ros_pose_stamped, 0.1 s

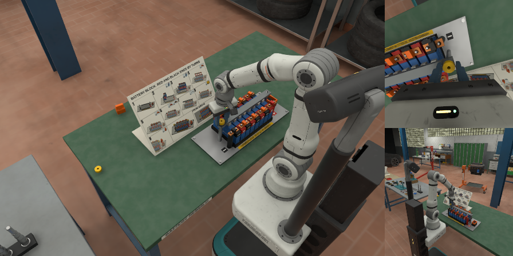R 401 11 148, 1 0 -100, 29 96 0, 34. Base. Camera -139 691 1117, 47 -44 -76, -69 -72 -1
pose: {position: {x: 0.4013, y: 0.0112, z: 0.1476}, orientation: {x: 0.145, y: 0.989, z: -0.001, w: 0.003}}
gripper: {position: 0.0336}
base: {forward: 0.0000, left: 0.0000, turn_left: 0.000}

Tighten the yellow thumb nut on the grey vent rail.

pose: {position: {x: 0.4013, y: 0.0104, z: 0.1476}, orientation: {x: 0.125, y: 0.992, z: 0.000, w: 0.005}}
gripper: {position: 0.0208}
